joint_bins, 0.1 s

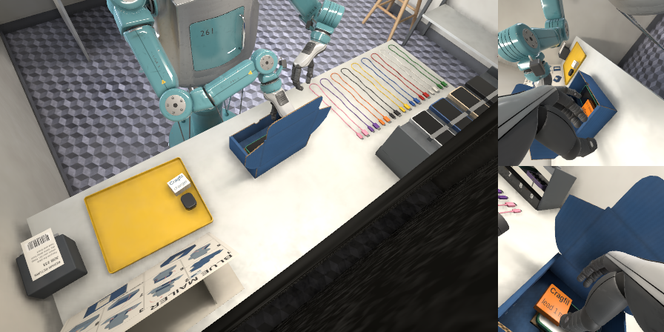R joints 59 5 -70 104 14 -101 71, 470 43 103, 1 1 -100, 100 5 1, 60, tips 15 9 125, 21 84 126, 4 84 125. L joints 20 40 -8 136 68 -87 -42, 393 189 151, 31 1 -95, -13 99 -3, 30, tips 15 -24 124, 21 -69 125, 4 -70 125. Torso joints 266. Base. Camera 892 -429 890, -38 32 -87, 56 83 6

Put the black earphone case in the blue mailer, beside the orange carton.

126 143 132 144 132 127 126 161 128 128 128 128 128 128 128 128 128 128 128 128 128 129 128 128 81 128 128 128 128 128 128 128 128 128 127 128 128 128
